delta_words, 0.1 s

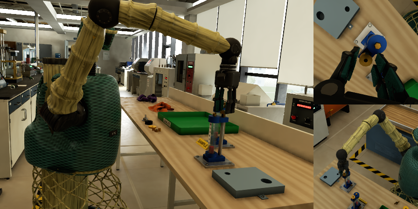R 280 169 1013, 1 100 0, -65 0 76, 39. Base. Camera 1216, 1 16 99, 100 -5 0

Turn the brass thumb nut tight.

R left 1 ccw 16 B500500500
